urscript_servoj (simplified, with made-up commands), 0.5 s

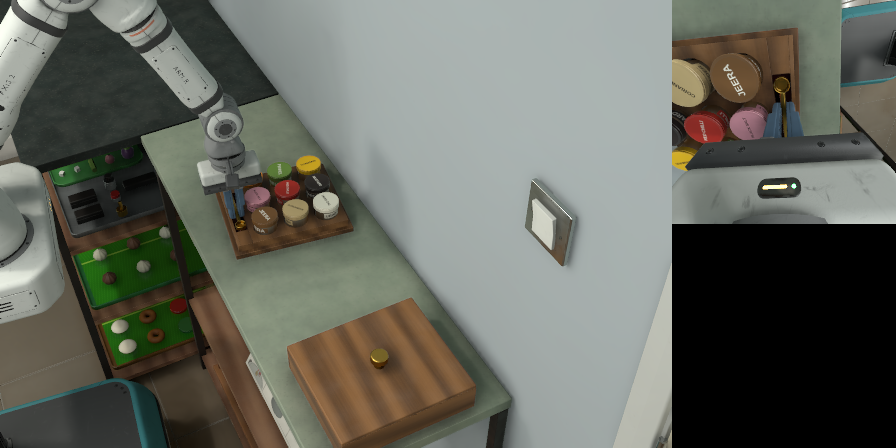R joints 1 35 120 0 25 -89, 511 -6 40, 1 0 -100, -100 3 -1, 7. Torso joints 544. Base. Camera 319 -1281 1186, 22 70 -68, 94 -33 -4
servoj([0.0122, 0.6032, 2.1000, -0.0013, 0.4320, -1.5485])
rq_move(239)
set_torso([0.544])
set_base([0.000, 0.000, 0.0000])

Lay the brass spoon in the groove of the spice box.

servoj([0.0140, 0.5885, 2.1014, -0.0013, 0.4451, -1.5421])
rq_move(204)
